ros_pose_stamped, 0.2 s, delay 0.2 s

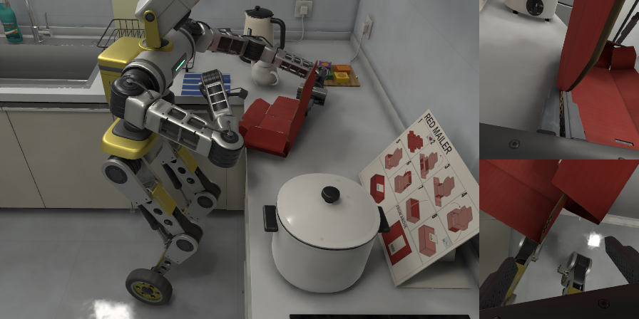R 259 24 71, 21 12 -97, 61 -79 3, 110. L 495 253 54, -10 -96 -26, -99 9 7, 2. Base. Camera 573 -1060 896, -18 74 -64, 97 26 2
right_pose: {position: {x: 0.2585, y: 0.0245, z: 0.0707}, orientation: {x: -0.940, y: -0.320, z: -0.118, w: 0.022}}
right_gripper: {position: 0.1100}
left_pose: {position: {x: 0.4949, y: 0.2527, z: 0.0539}, orientation: {x: 0.551, y: -0.570, z: 0.389, w: 0.468}}
left_gripper: {position: 0.0024}
base: {forward: 0.0000, left: 0.0000, turn_left: 0.000}

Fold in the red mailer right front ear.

right_pose: {position: {x: 0.2675, y: 0.0212, z: 0.0437}, orientation: {x: -0.942, y: -0.316, z: -0.110, w: 0.017}}
left_pose: {position: {x: 0.4951, y: 0.2506, z: 0.0488}, orientation: {x: 0.556, y: -0.571, z: 0.388, w: 0.464}}
left_gripper: {position: 0.0000}
base: {forward: 0.0000, left: 0.0001, turn_left: 0.000}
